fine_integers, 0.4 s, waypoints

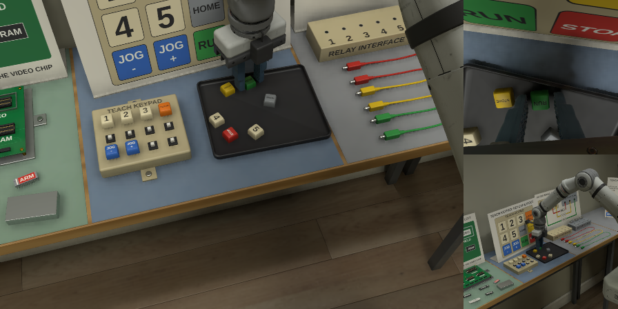R 677 57 21, 0 0 -100, 21 -98 0, 29. Camera 89 281 685, 55 -17 -82, -33 -94 -2
67655,5705,2111,-31229,-3353,-6,2901

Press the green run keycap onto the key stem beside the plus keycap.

67609,5767,2105,-31229,-3353,-11,155
